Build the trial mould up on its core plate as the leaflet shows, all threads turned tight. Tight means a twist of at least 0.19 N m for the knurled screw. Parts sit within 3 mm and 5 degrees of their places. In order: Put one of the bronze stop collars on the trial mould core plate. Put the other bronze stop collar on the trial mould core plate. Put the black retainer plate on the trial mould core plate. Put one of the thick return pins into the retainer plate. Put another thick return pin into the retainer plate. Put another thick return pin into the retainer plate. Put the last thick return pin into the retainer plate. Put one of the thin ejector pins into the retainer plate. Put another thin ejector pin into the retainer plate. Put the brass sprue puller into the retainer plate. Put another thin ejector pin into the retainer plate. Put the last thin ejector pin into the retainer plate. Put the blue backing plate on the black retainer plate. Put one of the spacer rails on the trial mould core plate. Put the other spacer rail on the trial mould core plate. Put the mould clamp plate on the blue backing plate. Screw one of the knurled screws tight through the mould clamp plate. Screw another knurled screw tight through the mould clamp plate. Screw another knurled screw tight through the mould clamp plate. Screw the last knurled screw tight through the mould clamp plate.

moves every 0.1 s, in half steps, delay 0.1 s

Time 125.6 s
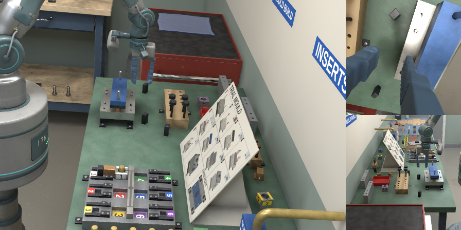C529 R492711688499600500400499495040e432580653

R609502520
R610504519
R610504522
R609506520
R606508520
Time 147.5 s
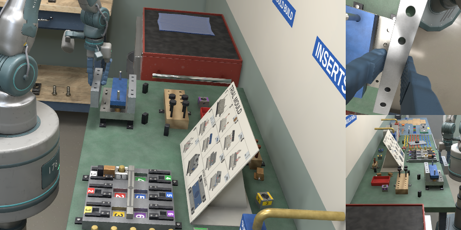C529 R448711672500600500400500495027e419570623

hold
hold
R499494499
R500494500
R508494511
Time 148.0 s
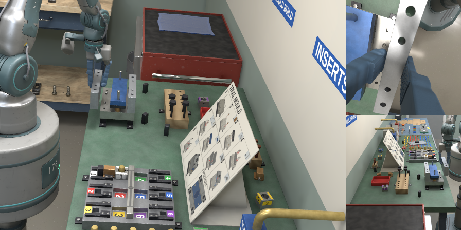C529 R448712672500600500400500495027e419570623

R519494526
R529496536
R532496539
R522500529
R511502517
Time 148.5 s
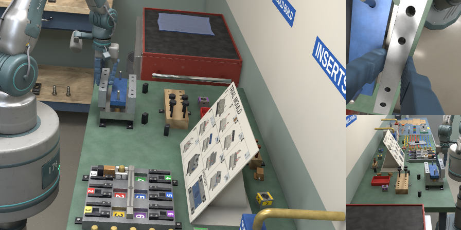C529 R455713681500600500400500495027e423574629

R504504507
R500506500
R499508499
R497506497
R499506499
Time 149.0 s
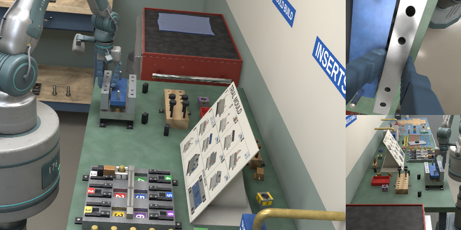C529 R456717682500600500400500495028e425575632

R499506499
R499500499
hold
hold
R499500499500500500510
hold
